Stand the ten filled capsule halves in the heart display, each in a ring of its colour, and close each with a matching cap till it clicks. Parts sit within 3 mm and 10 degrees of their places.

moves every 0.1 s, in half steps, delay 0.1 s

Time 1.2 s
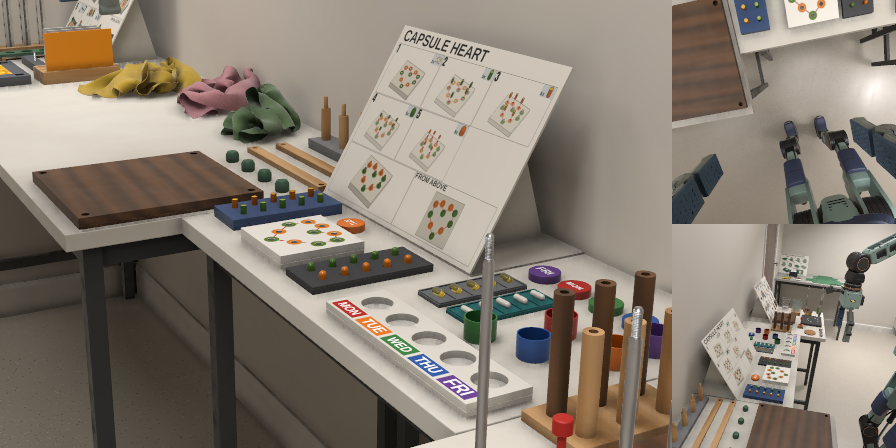C519 R419550617499600500554500416138e366444557

hold
B505500500
B518500500
B534500500
B546500500
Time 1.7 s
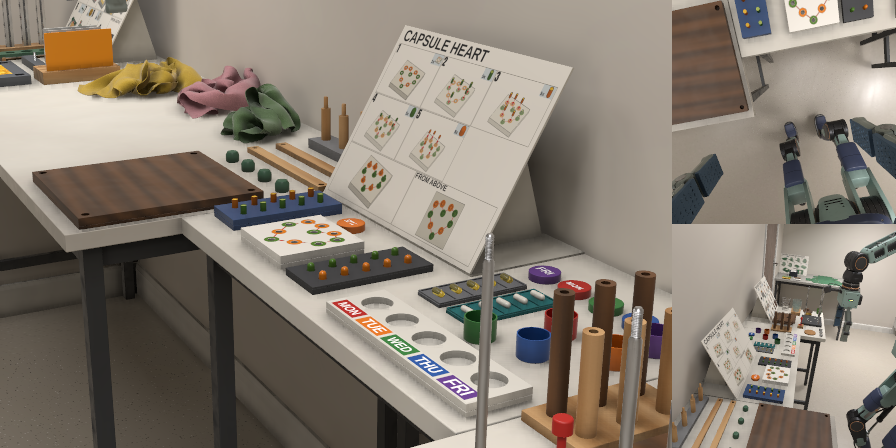C519 R423550619500600500554500416138e369444559

B550500500
B543500500
B530500500
B514500500
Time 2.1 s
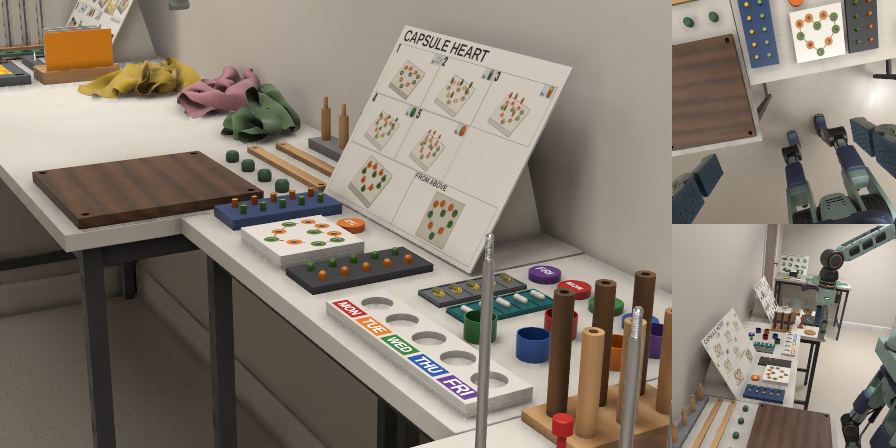C519 R441551630499600500554500416138e386444570

hold
hold
hold
hold
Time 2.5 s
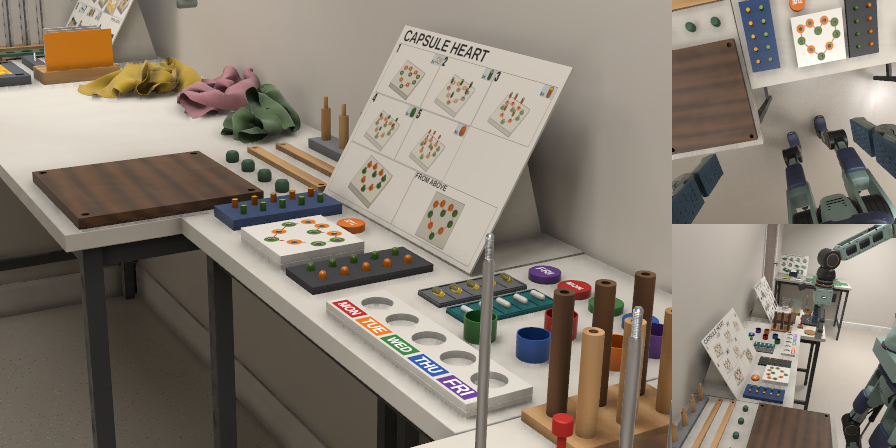C519 R442550631499600500554500416138e389444572

hold
hold
R503502502500500500460
R512504507500500500460
R529512518500502500460
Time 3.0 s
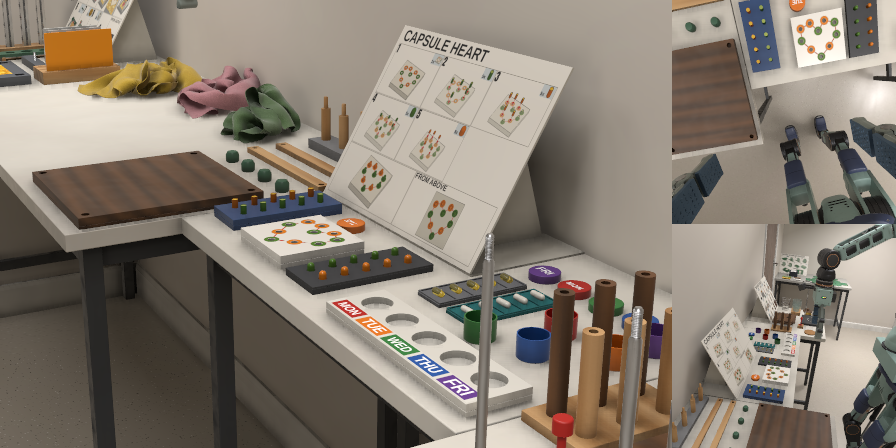C519 R442550631499600500554500416138e389444572

R546520529500502500460
R564530538500502500460
R575538544500502500460
R575544544501502498460
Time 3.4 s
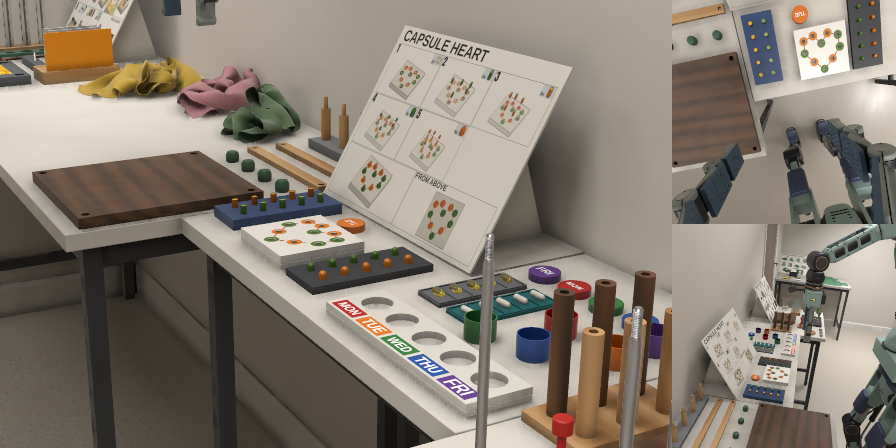C519 R449554636499600500553500415099e401448576

R575550547501502498460
R572554544501502498460
R571562543501502498468
R566566539502504497500
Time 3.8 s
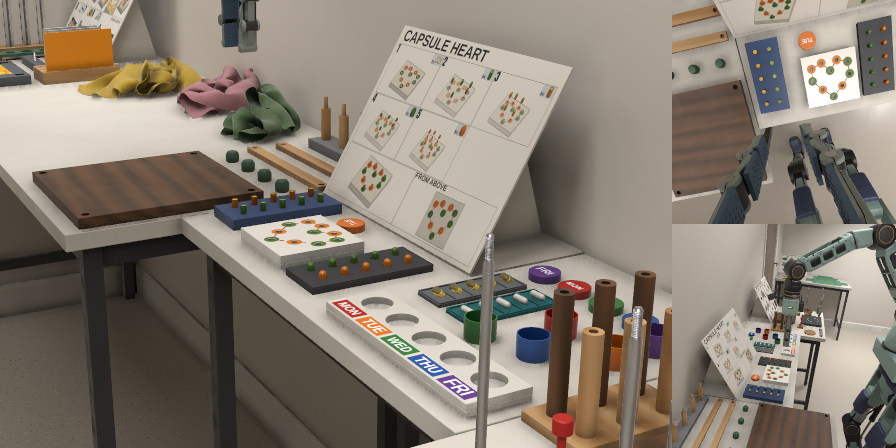C519 R468565647498600499551500414034e418459585

R560570537
R555574533
R552582531501502498500
R545584527
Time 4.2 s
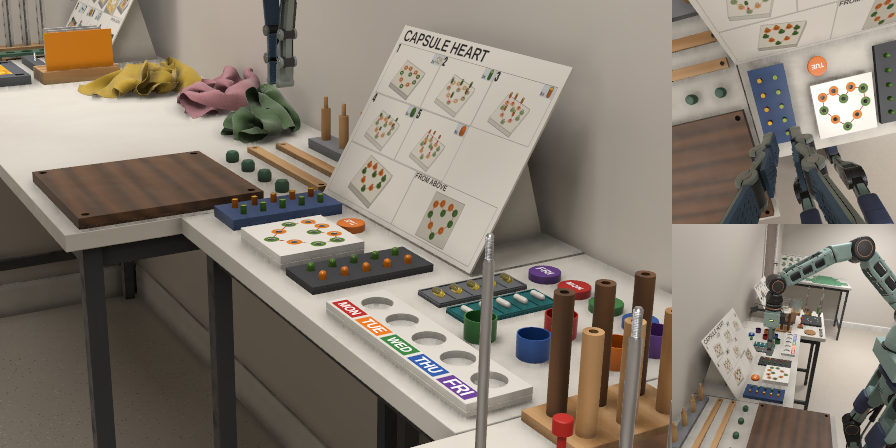C519 R481581655499600500550500413016e430473594

R541590525500502497500
R534588522501504496500
R528590517e530568521
R521580512
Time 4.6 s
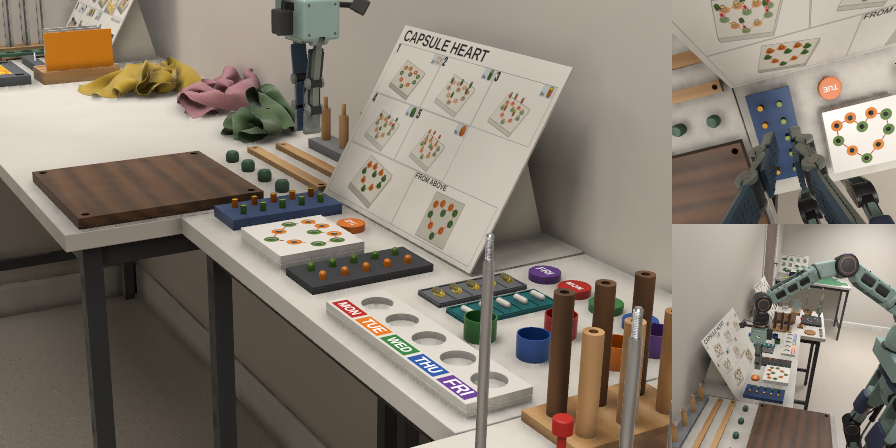C519 R490600660499600499548500412016e438489602

R515568510501502498500
R509552507
R506536505
R504518501
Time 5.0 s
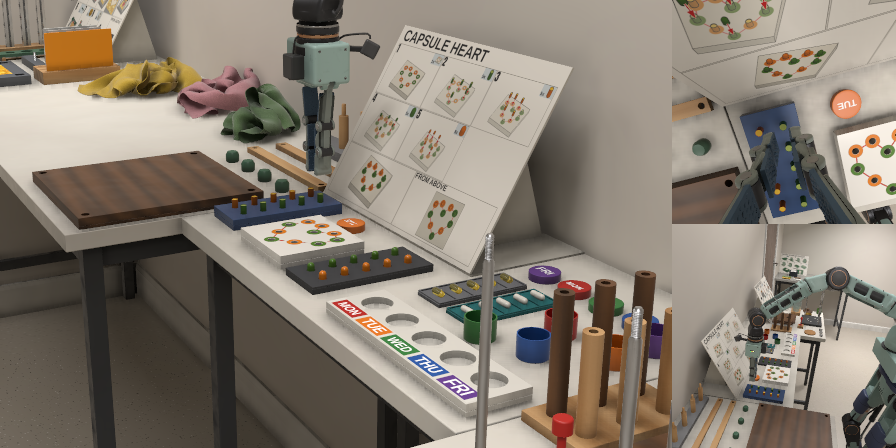C519 R493615663499600499546500411016e442502606

R500508500
R500502500
hold
hold
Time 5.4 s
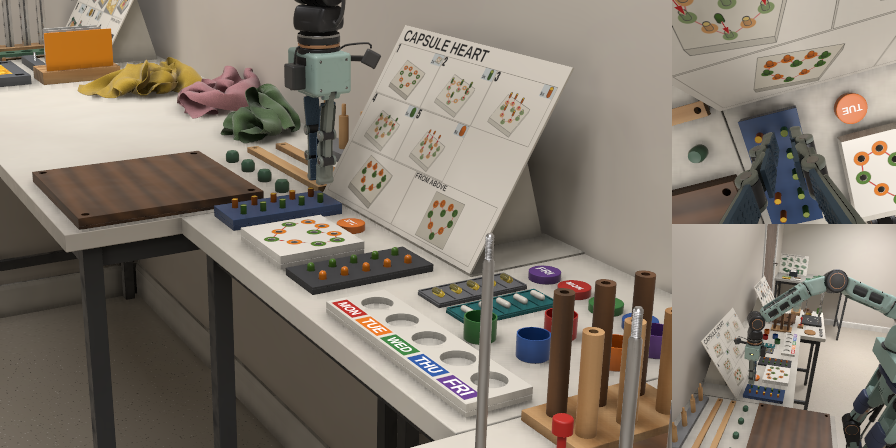C519 R493618663500600500546500411016e443503606

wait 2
R500508500
R498518499
R498524499
R498524499
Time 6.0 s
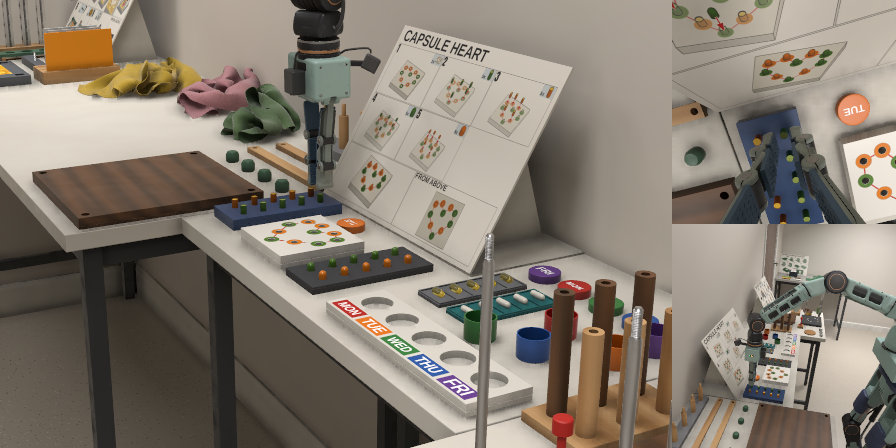C519 R493620663500600500546500411016e443504606

R500520500
R500514500
R500508500
R500504500
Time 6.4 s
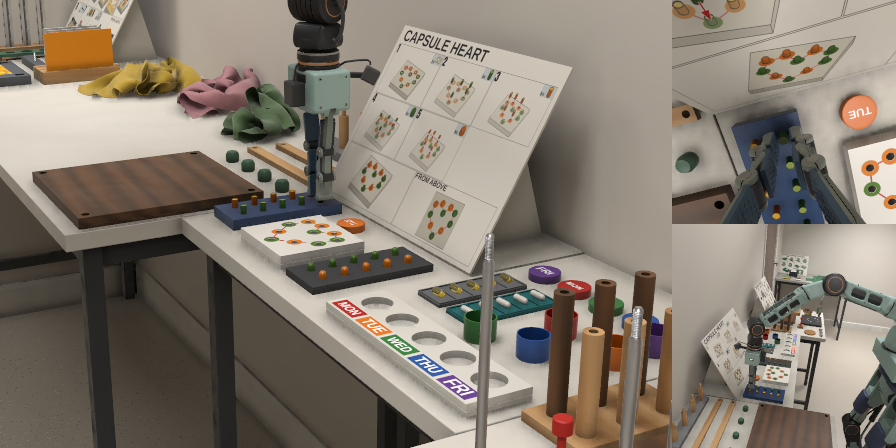C519 R493624662500600500546500411016e444507607

hold
R502502501500500500484
hold
hold
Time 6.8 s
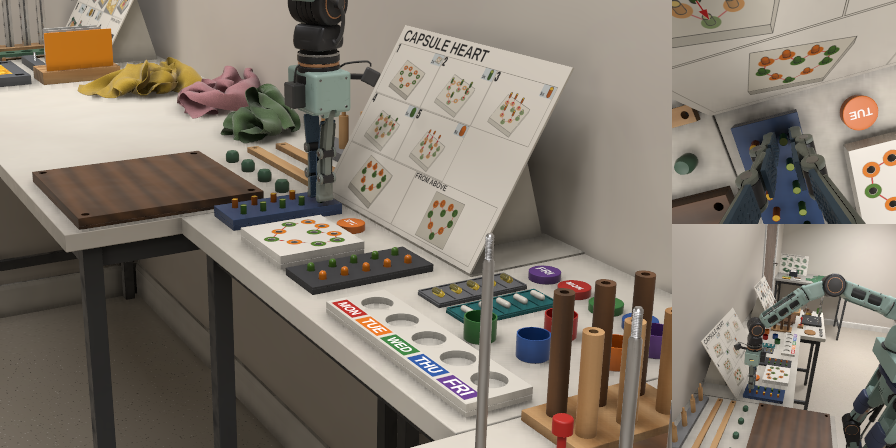C519 R493625663500600500546500411012e444507607

hold
hold
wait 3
R500494500
R498486499
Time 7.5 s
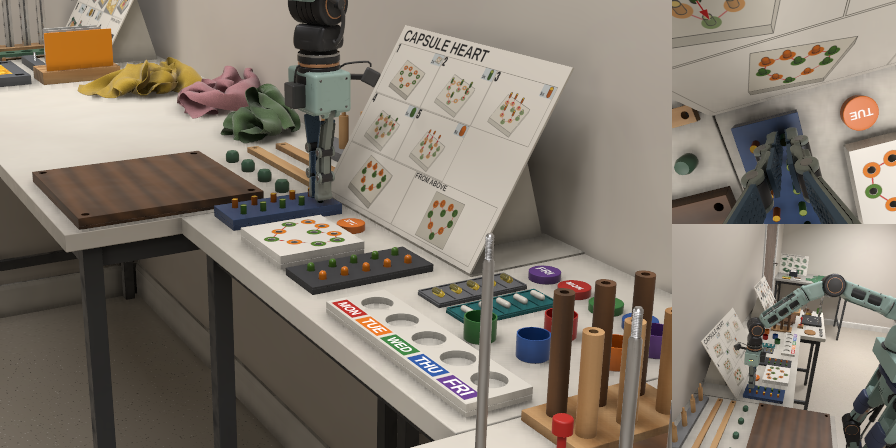C519 R493625663500600500546500411007e444508607

R498476499
R498472496
R495472483
R488480467
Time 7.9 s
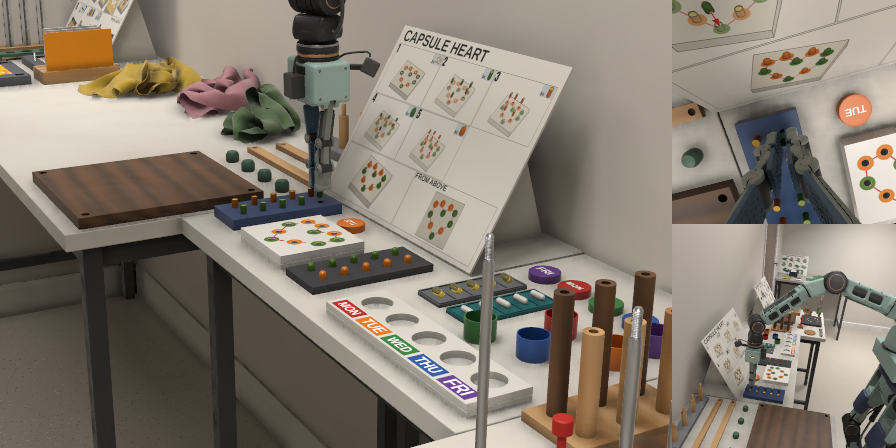C519 R493621663500600500546500411007e443504606

R481486444
R474494426
R471498414
R470500412
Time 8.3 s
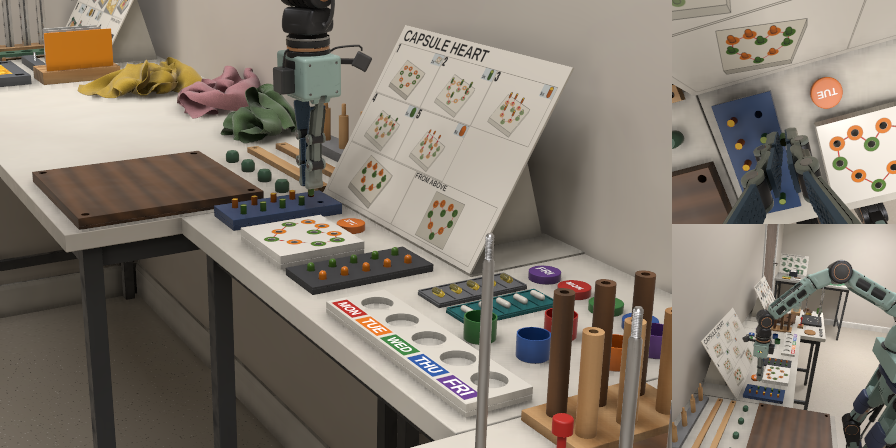C519 R489617651501600500546500411007e442493599

R471502411
R471502414
R472502417e497466449
R472502422e496470453
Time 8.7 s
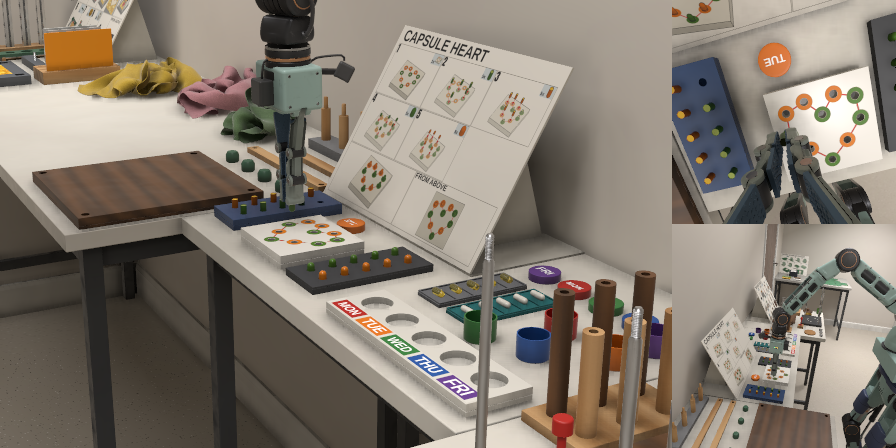C519 R483617632501600500546500411007e440482589

R476504433
R483504454
R491504470
R497504485
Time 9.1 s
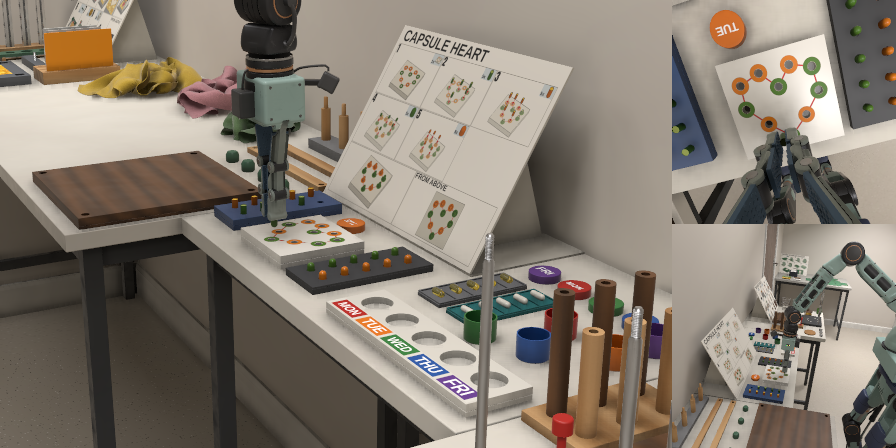C519 R478618619500600500546500411007e439477581

hold
hold
hold
hold
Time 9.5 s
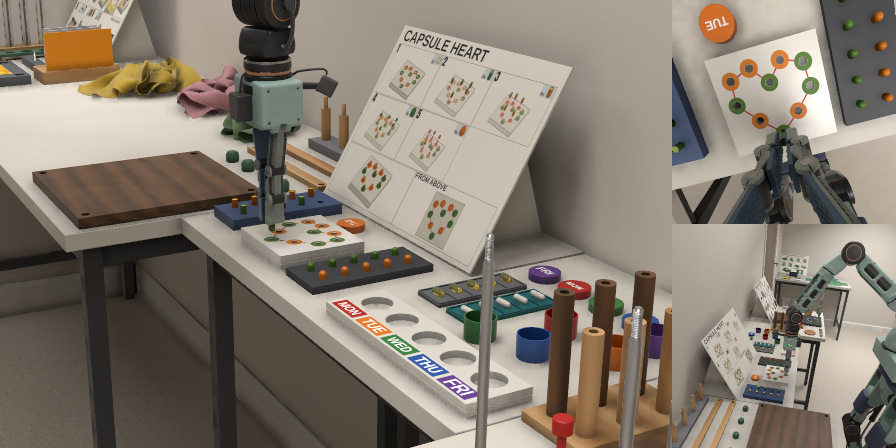C519 R477618616500600500546500411007e439477580

hold
R498508499
R498514499
R500518500
R502518501
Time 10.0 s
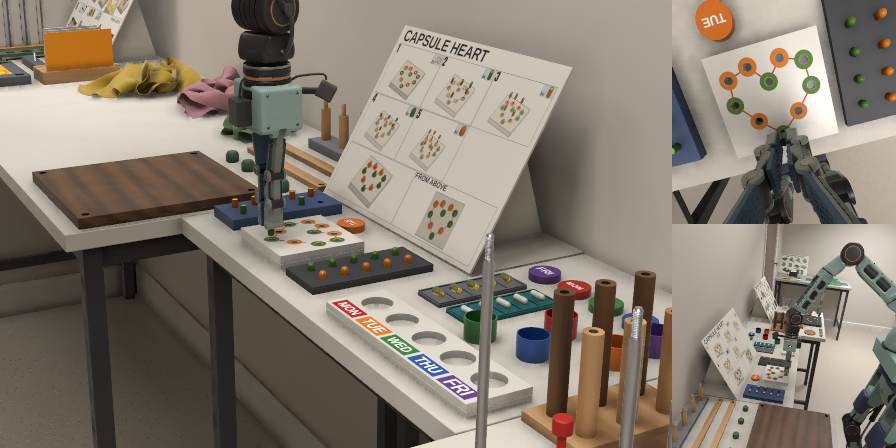C519 R477620616500600500546500411007e440478581

R500516500
R501512498
R500508500
R500506500
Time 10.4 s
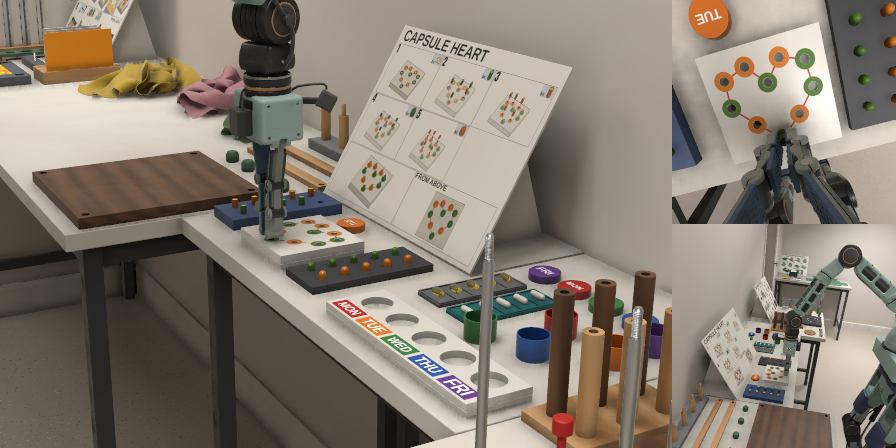C519 R477623615500600500546500411007e441480582

hold
hold
R500500500500500500510
R500500500500500500509
hold
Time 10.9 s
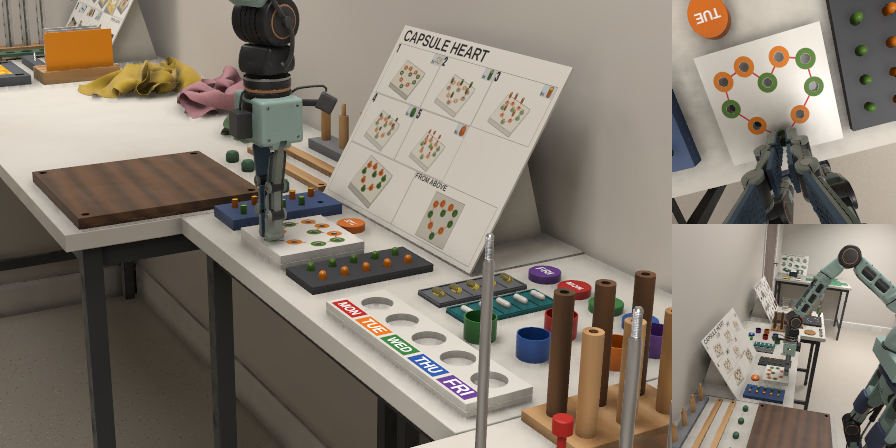C519 R477624615500600500546500411007e441481582

hold
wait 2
R500494500
R500486500
R500478503
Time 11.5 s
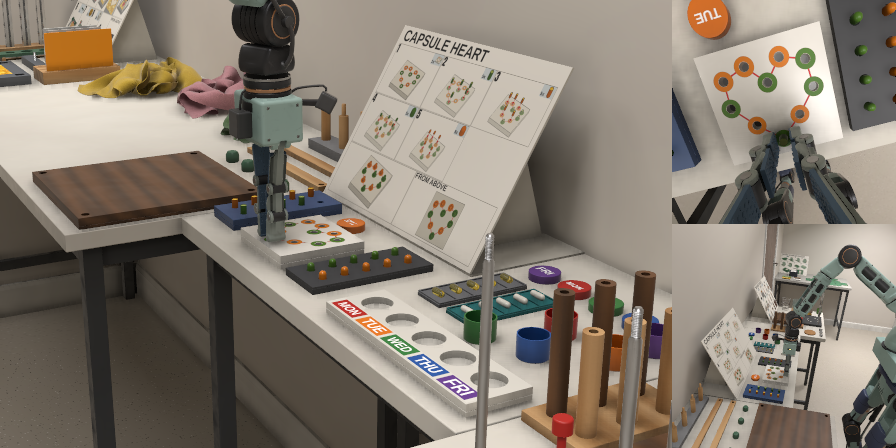C519 R477624615500600500546500411016e441480582

R503474510
R506478528
R510488549
R514496572
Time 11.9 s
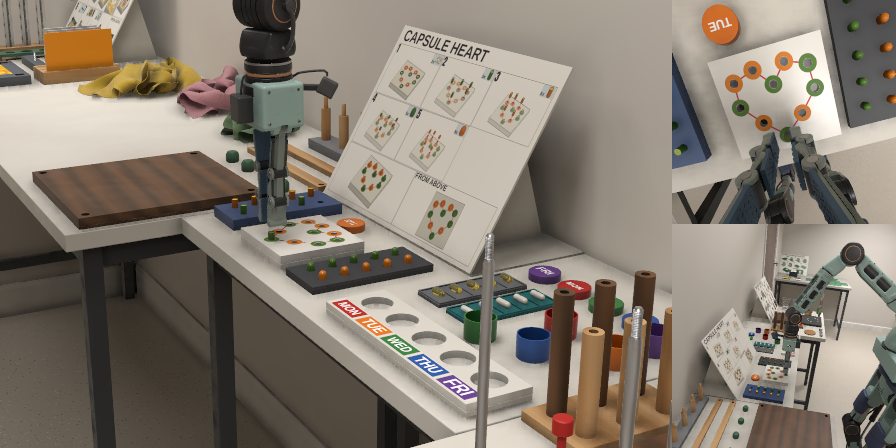C519 R477619617500600500546500411016e439478582

R518498590
R519500596
R520500594
R520500594
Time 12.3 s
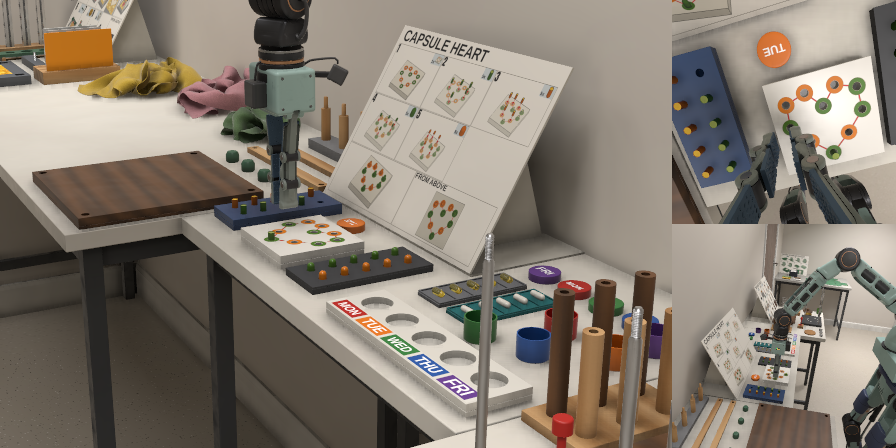C519 R481618633500600500546500411016e440484592

R519502589
R516504571
R510504551
R506504531
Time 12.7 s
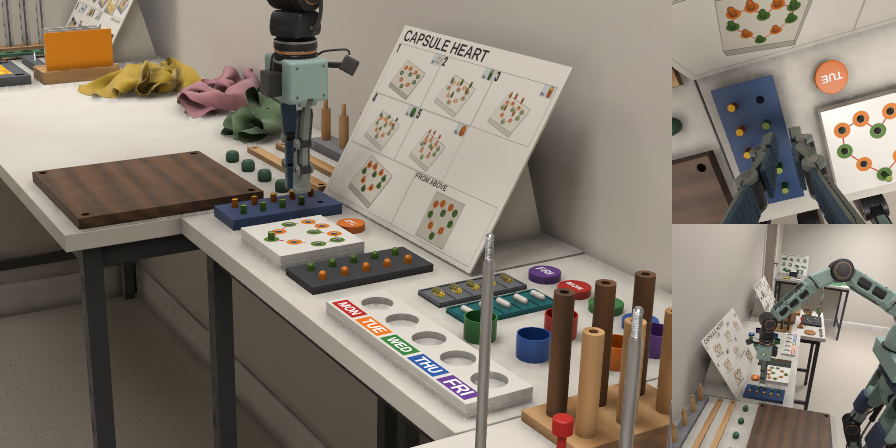C519 R485619655499600499546499411016e441494602

R503504515
R502502507
hold
R500500500
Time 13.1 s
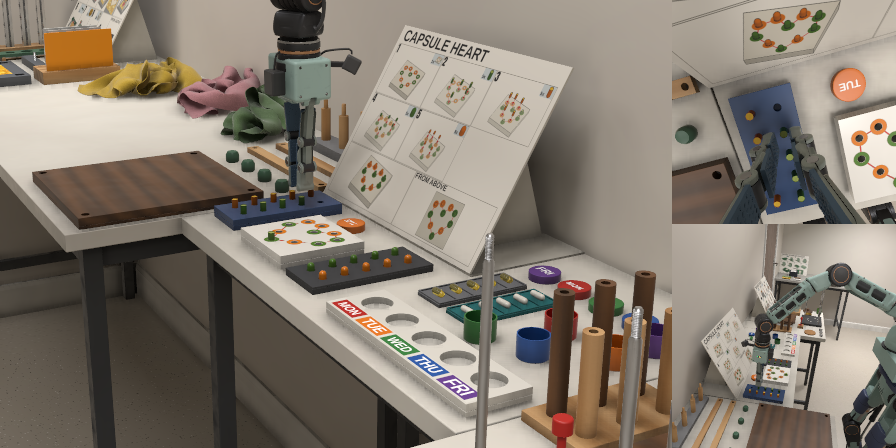C519 R486619659500600499546500411016e441497605

hold
hold
R498510499
R498518499
R498522499
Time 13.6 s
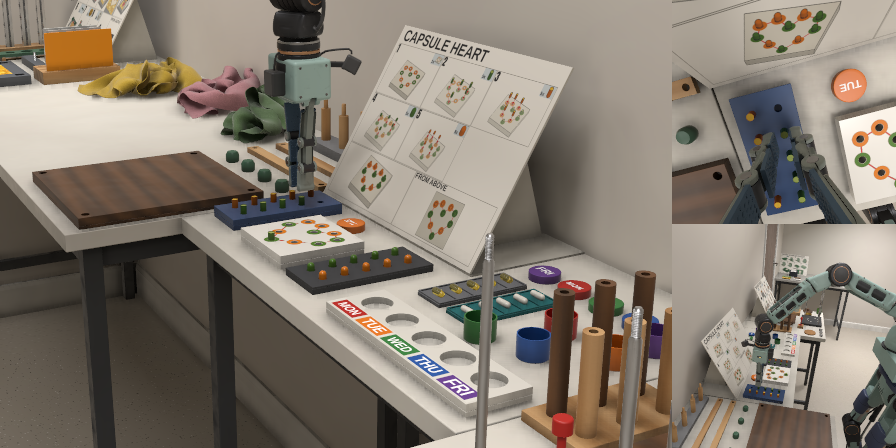C519 R486620659500600500546500411016e441497605

R500520500
R500516500
R502510501
hold
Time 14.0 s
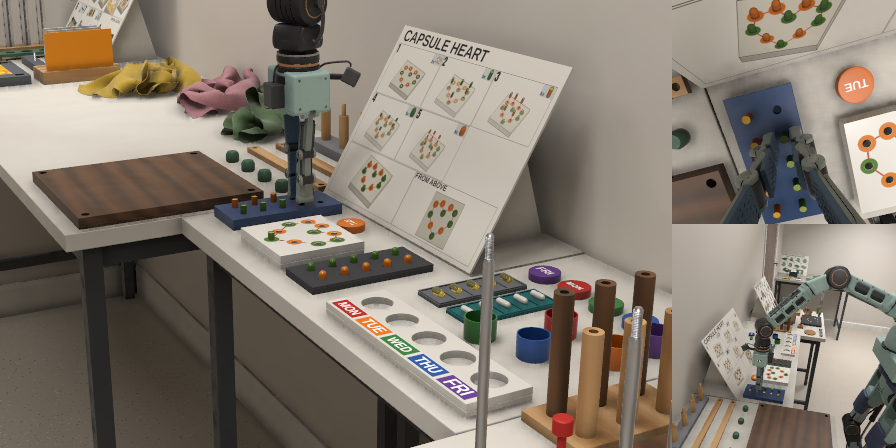C519 R486624659500600500546500411016e442499606

hold
R500498500500500500484
hold
R500500500
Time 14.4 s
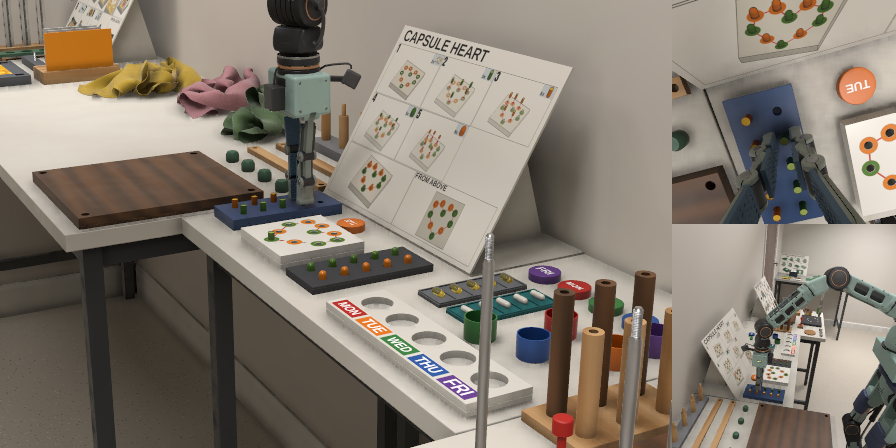C519 R486625659500600500546500411014e442500606

hold
hold
hold
R500494500
R500486500
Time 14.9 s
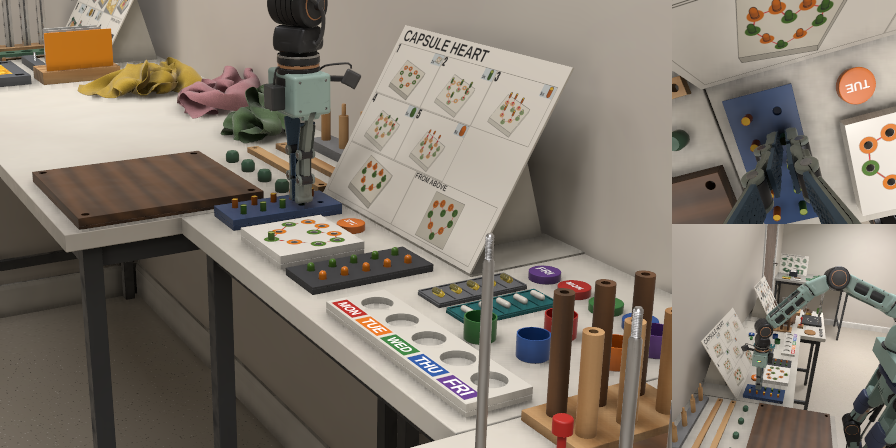C519 R486625659500600500546500411007e442500606

R501476498
R501472496e500482484
R501474483
R504480465
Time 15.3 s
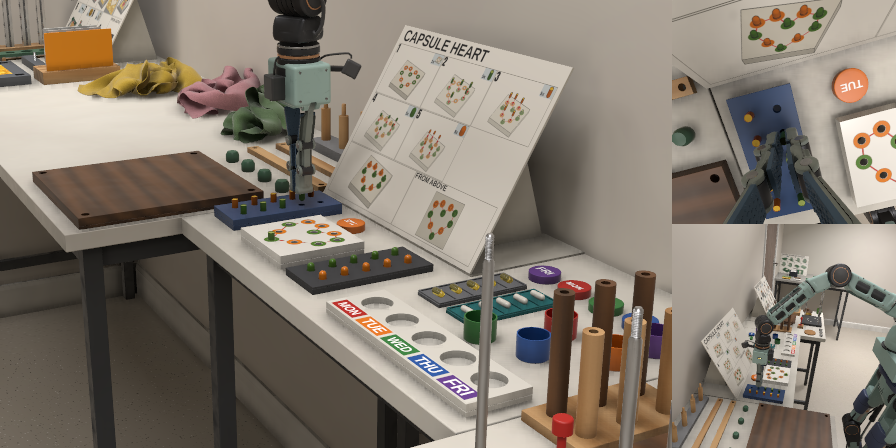C519 R486620659500600500546500411007e441497604

R507488442
R512494423
R514498411
R513500409
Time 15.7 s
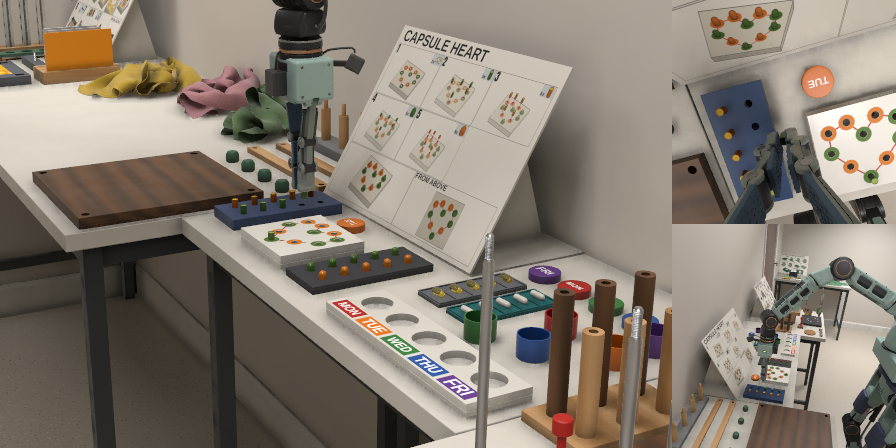C519 R488617647500600500546500411007e442491597

R514500411
R514500411
R512502413
R512504420
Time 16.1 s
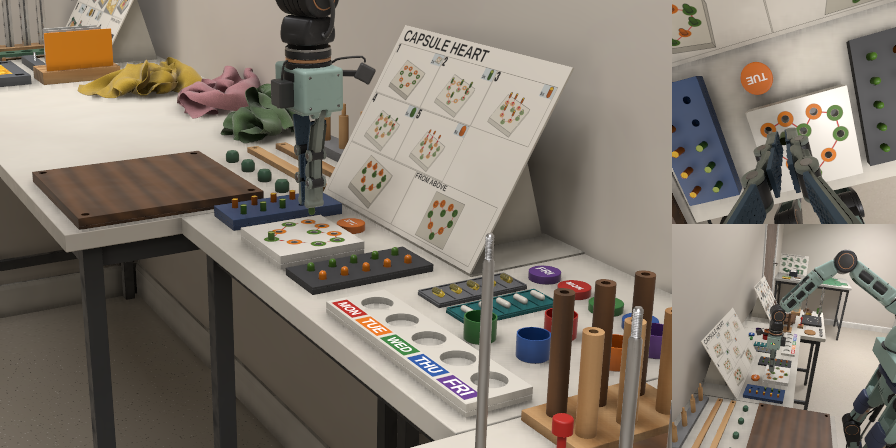C519 R491617627500600500546500411007e443485585

R512504433
R507504449
R504502470
R503502487
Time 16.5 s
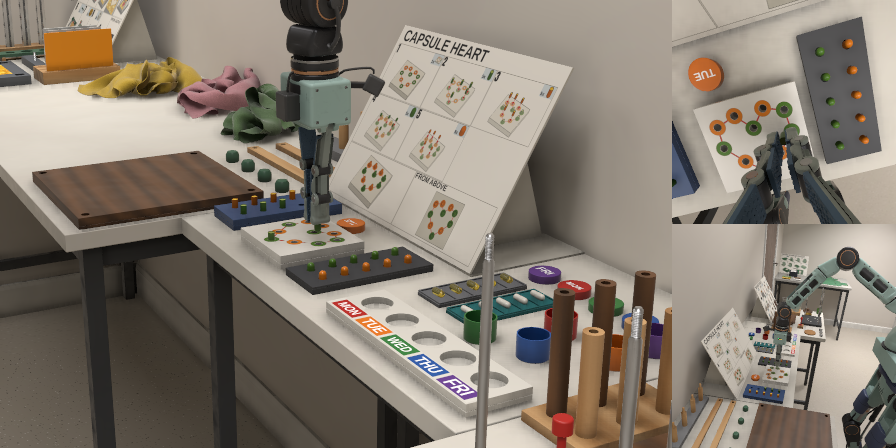C519 R493618612500600500546500411007e444483577

hold
hold
R500500500
hold
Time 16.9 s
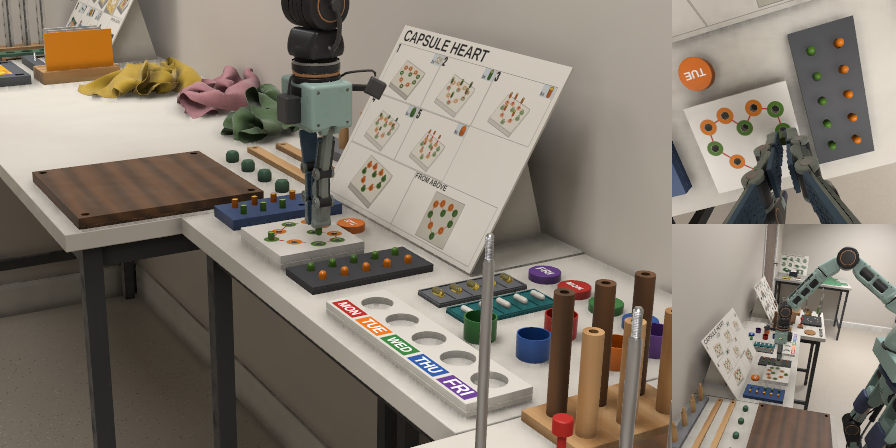C519 R493618611500600500546500411007e444483576

hold
R500508500
R500516503
R500520503
R500518500
R498516499
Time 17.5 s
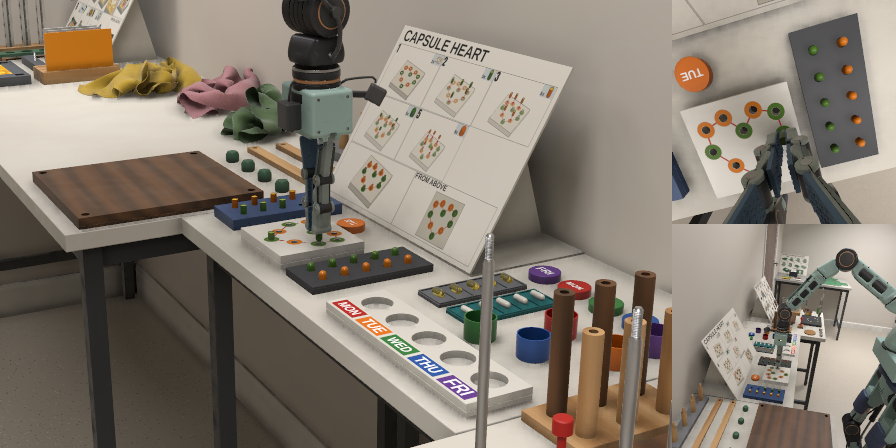C519 R493621611500600500546500411007e445485577

R500514500
R500512500
hold
R500502500
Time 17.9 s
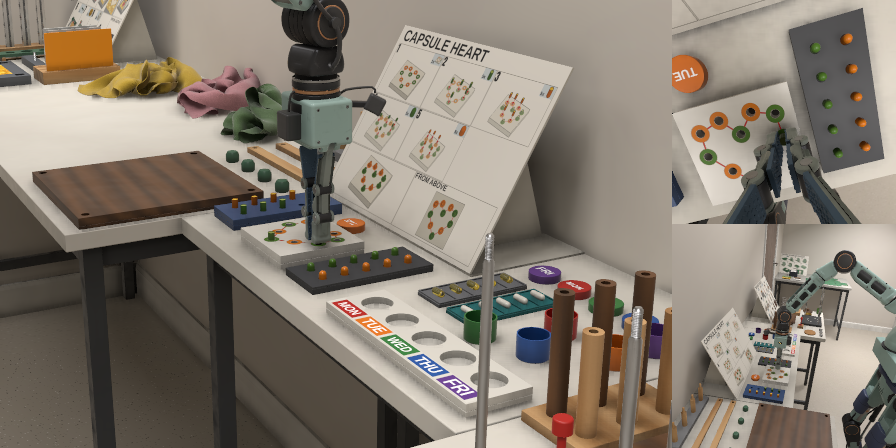C519 R493624611500600500546500411007e446487577

hold
hold
R500500500500500500510
R500500500500500500509
hold
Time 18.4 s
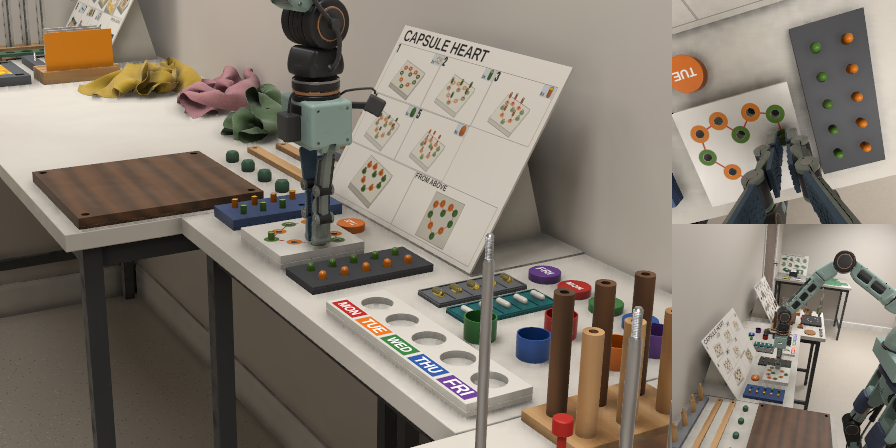C519 R493624611500600500546500411010e446487577

hold
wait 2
R500494500
R500486500
R499478502e496488489
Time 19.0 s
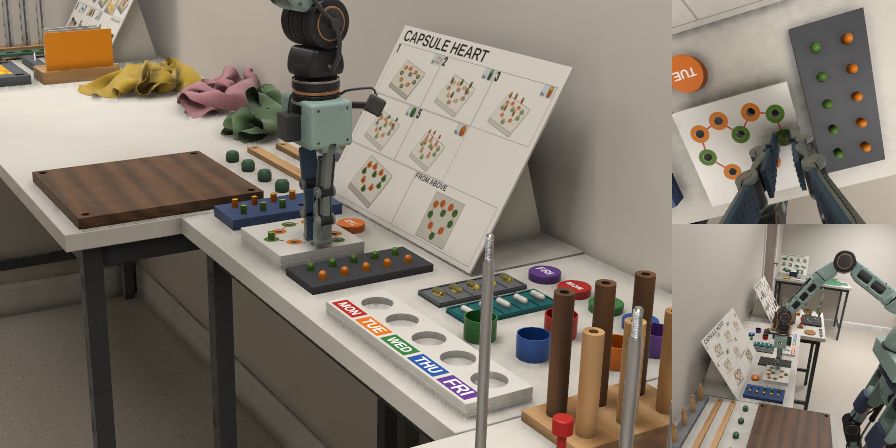C519 R493624611500600500546500411016e446487577

R497476508
R492480527
R484486553
R477494578
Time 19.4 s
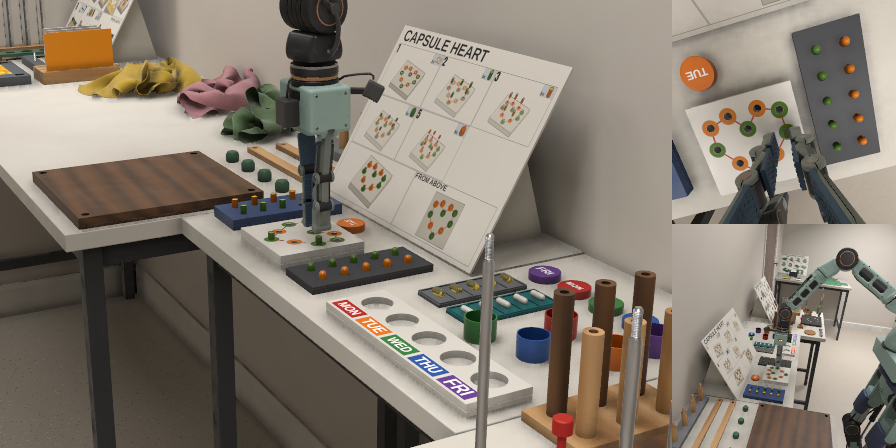C519 R492619613500600500546500411016e445484577

R472498590
R467500596
R469500595
R470502596
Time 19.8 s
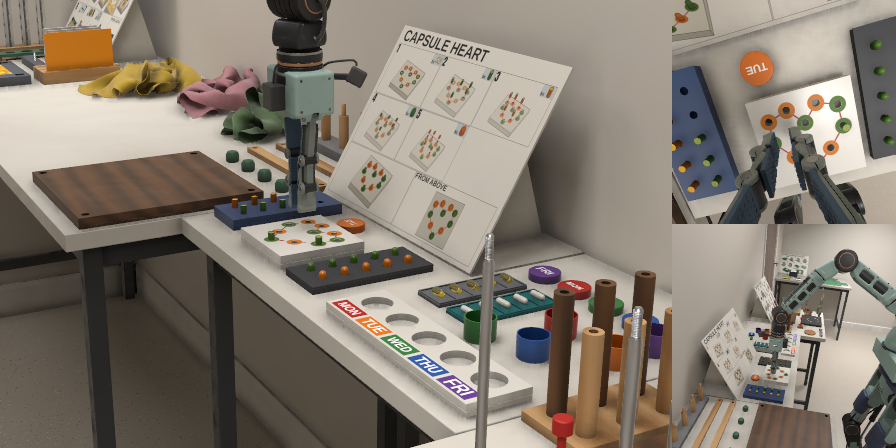C519 R487618629500600500546500411016e442485589

R472504587
R475504574
R484504553
R490504533
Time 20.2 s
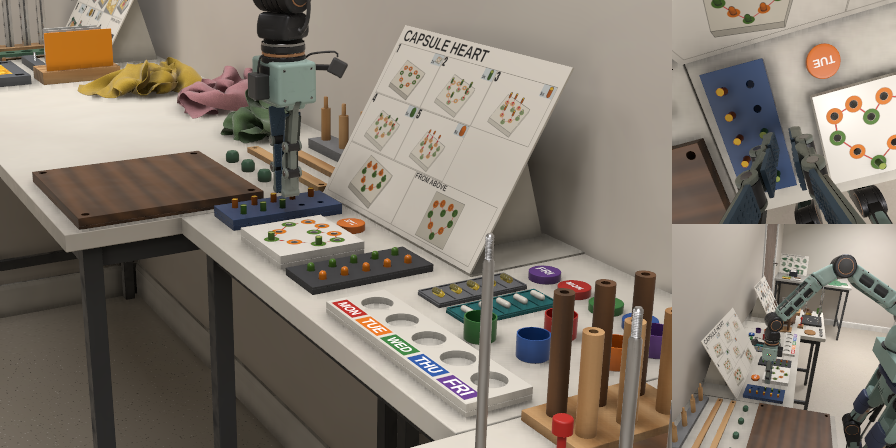C519 R480619651500600499546499411016e439489601

R496502515
hold
hold
hold
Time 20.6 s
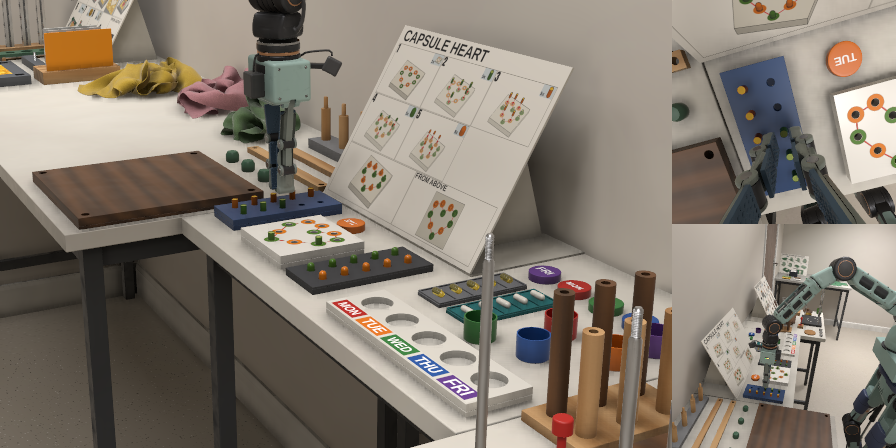C519 R479619655500600499546499411016e438491603

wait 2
R500510500
R500518500
R500524500
R500520500
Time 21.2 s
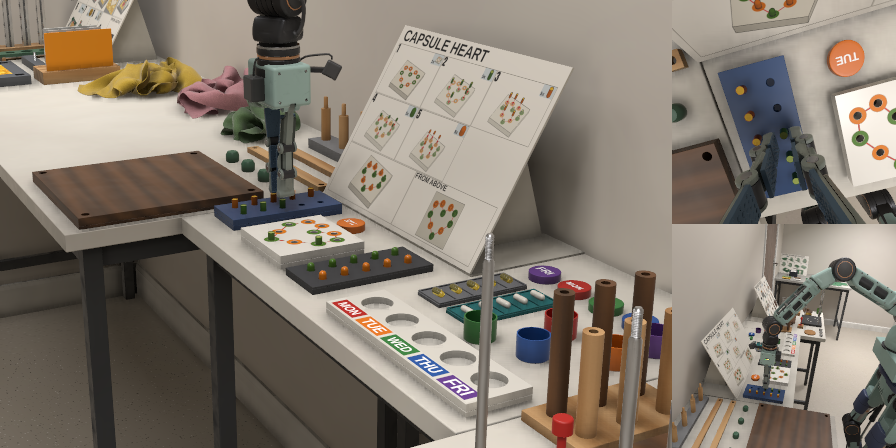C519 R479621655500600500546500411016e439492604

R500516500
R502508501
R500504500
hold
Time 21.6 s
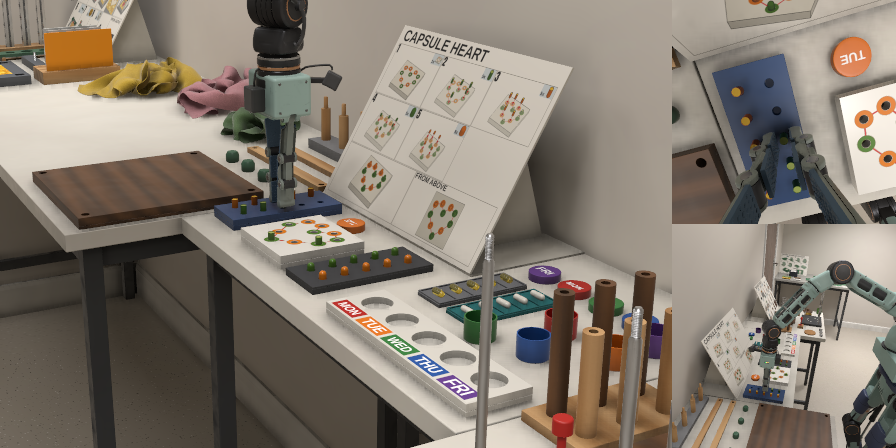C519 R479625655500600500546500411016e440494605

R500500500
R502500501500500500484
hold
hold
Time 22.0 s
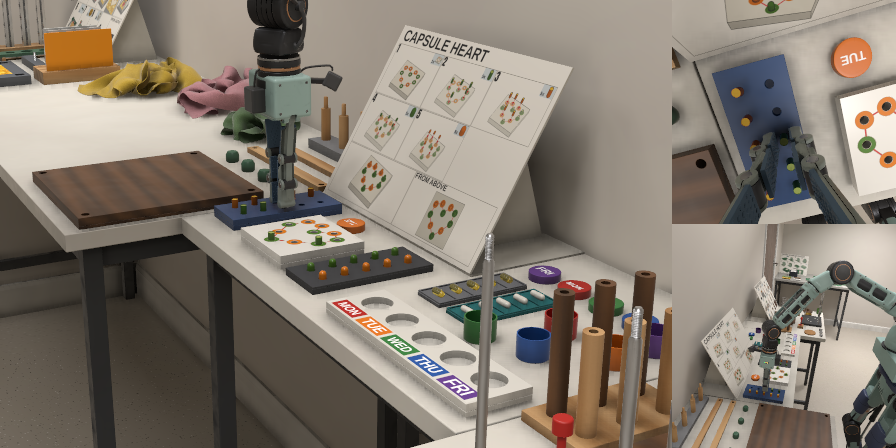C519 R479625655500600500546500411014e440494605

hold
hold
hold
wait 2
R500494500
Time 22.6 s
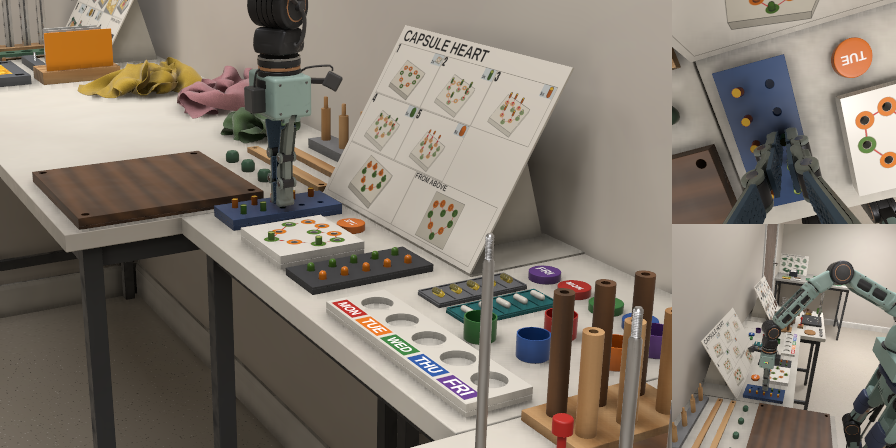C519 R479625655500600500546500411007e440494605

R498486499
R498476499
R501472496
R509474482e503482474
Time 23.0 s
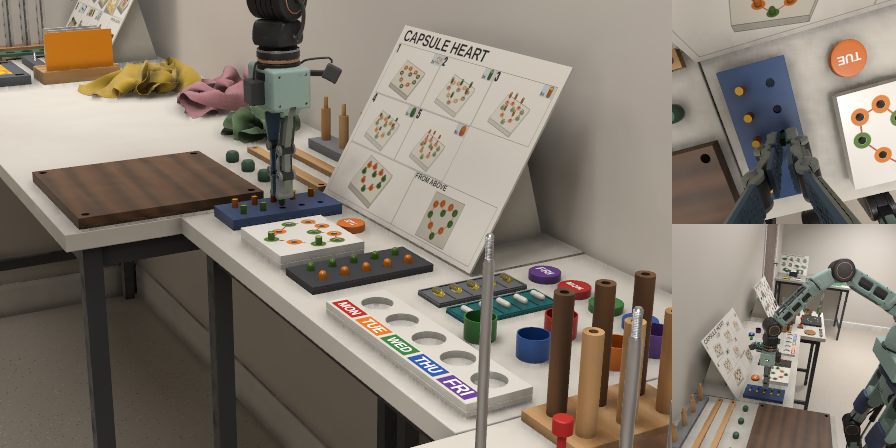C519 R479621655500600500546500411007e439492604

R518480464
R534486438
R543494419
R547500407
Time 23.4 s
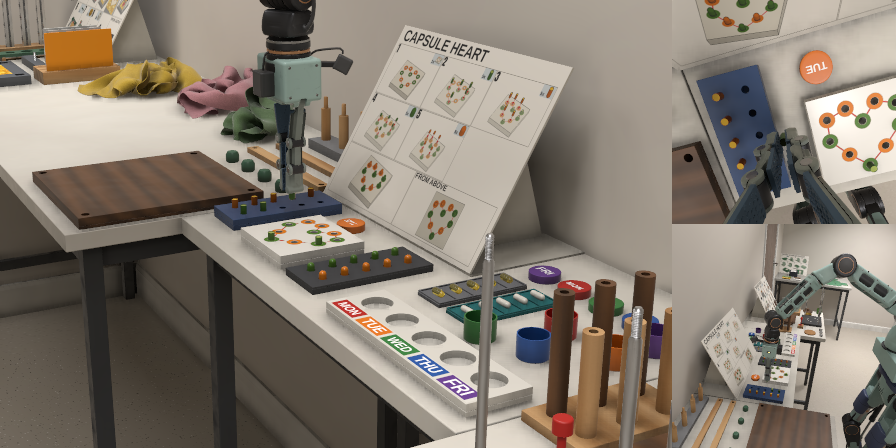C519 R484617645500600500547500411007e440488597

R550500404
R546502406
R544502415
R537504430
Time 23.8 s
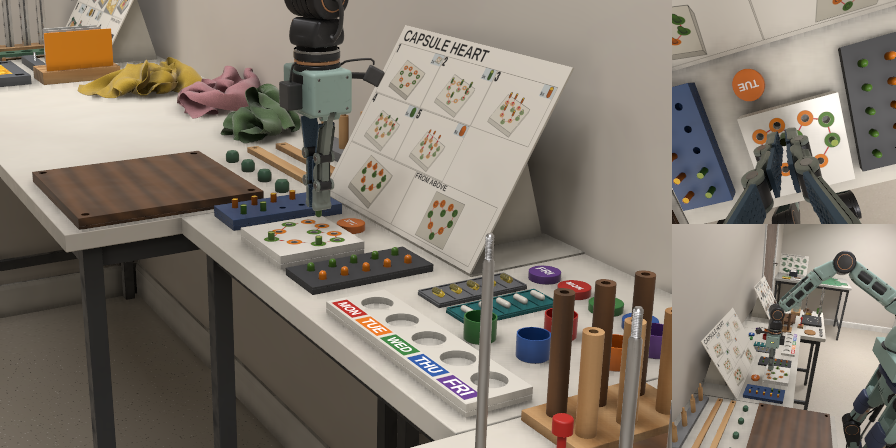C519 R493617628500600500546500411007e445487585

R527504450
R516504467
R508502483
hold
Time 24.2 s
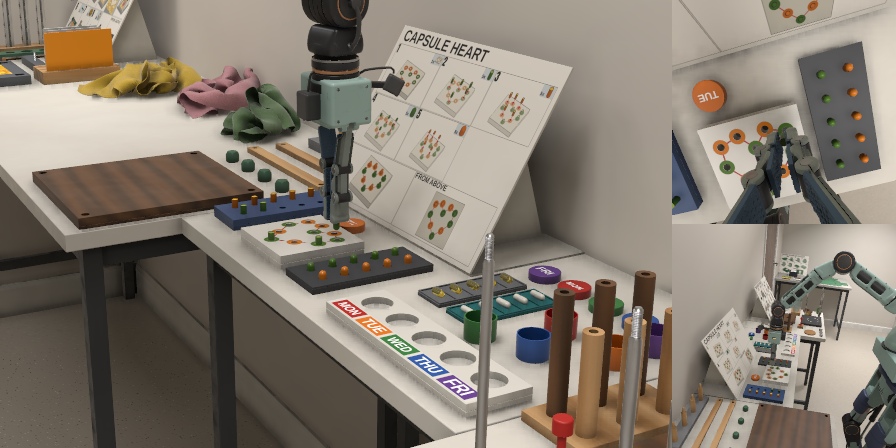C519 R500618615500600500546500411007e447488578

hold
hold
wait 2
R500508500
R500516500
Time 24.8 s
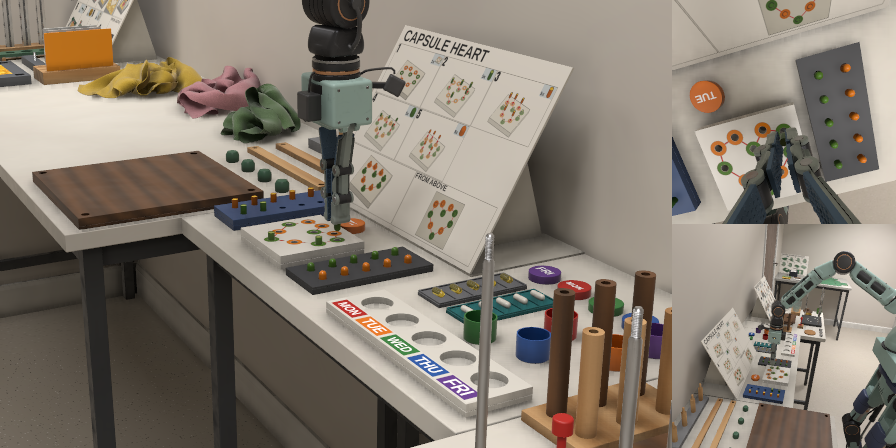C519 R500618615500600500546500411007e447488578

R500522500
R500520500
R500516500
R500512500
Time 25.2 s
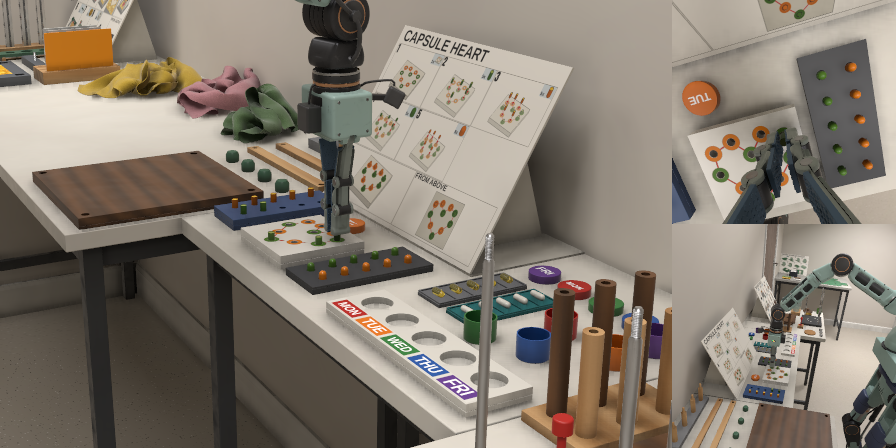C519 R500622615500600500546500411007e448491579

R500510500
R500506500
hold
hold
